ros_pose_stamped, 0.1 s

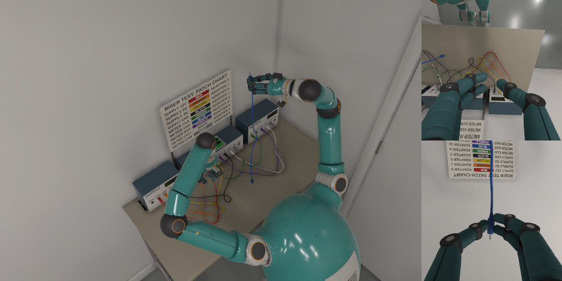R 402 -79 1560, 95 17 -27, -18 98 0, 5, tips 0 -13 144, 12 10 146, -12 9 146. L 372 186 1222, 6 1 -100, 0 100 1, 16, tips 0 17 145, 12 -16 146, -12 -17 147. Base. Camera -299 598 2305, 57 -37 -74, -62 -78 -8
right_pose: {position: {x: 0.4016, y: -0.0787, z: 1.5601}, orientation: {x: -0.072, y: 0.795, z: 0.055, w: 0.600}}
right_gripper: {position: 0.0054}
right_thumb: {thumb_x: 0.0000, thumb_y: -0.0130, thumb_z: 0.1443}
right_index: {index_x: 0.0115, index_y: 0.0103, index_z: 0.1456}
right_middle: {middle_x: -0.0115, middle_y: 0.0087, middle_z: 0.1461}
left_pose: {position: {x: 0.3720, y: 0.1858, z: 1.2218}, orientation: {x: 0.000, y: 1.000, z: 0.003, w: 0.029}}
left_gripper: {position: 0.0163}
left_thumb: {thumb_x: 0.0000, thumb_y: 0.0172, thumb_z: 0.1455}
left_index: {index_x: 0.0115, index_y: -0.0158, index_z: 0.1464}
left_middle: {middle_x: -0.0115, middle_y: -0.0165, middle_z: 0.1468}
base: {forward: 0.0000, left: 0.0000, turn_left: 0.000}

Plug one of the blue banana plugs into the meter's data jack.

right_pose: {position: {x: 0.3988, y: -0.0777, z: 1.6144}, orientation: {x: -0.066, y: 0.755, z: 0.062, w: 0.650}}
right_gripper: {position: 0.0000}
right_thumb: {thumb_x: 0.0000, thumb_y: 0.0109, thumb_z: 0.1314}
right_index: {index_x: 0.0115, index_y: -0.0096, index_z: 0.1357}
right_middle: {middle_x: -0.0115, middle_y: -0.0122, middle_z: 0.1352}
left_pose: {position: {x: 0.3719, y: 0.1857, z: 1.2219}, orientation: {x: 0.000, y: 1.000, z: 0.003, w: 0.029}}
left_thumb: {thumb_x: 0.0000, thumb_y: 0.0173, thumb_z: 0.1455}
left_index: {index_x: 0.0115, index_y: -0.0159, index_z: 0.1463}
left_middle: {middle_x: -0.0115, middle_y: -0.0161, middle_z: 0.1461}
